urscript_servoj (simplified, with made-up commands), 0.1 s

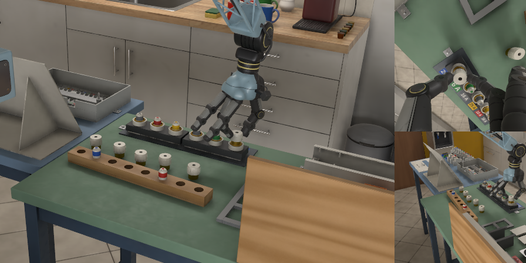R joints 26 80 27 56 -32 55 -149, 882 -190 85, -7 4 -100, -87 49 8, 28, tips 0 -27 175, 30 116 164, 0 24 177, -30 121 160. Torso joints 785. Camera -410 -792 742, 79 45 -43, 51 -86 5
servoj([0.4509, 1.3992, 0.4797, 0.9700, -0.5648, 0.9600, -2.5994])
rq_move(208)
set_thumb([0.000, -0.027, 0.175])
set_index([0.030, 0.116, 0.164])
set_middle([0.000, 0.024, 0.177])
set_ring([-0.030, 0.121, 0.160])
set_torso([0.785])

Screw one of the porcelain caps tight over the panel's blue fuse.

servoj([0.4434, 1.3853, 0.4410, 0.9863, -0.5018, 0.9286, -2.3706])
rq_move(233)
set_thumb([0.000, -0.017, 0.172])
set_index([0.030, 0.111, 0.168])
set_middle([0.000, 0.008, 0.173])
set_ring([-0.030, 0.113, 0.166])
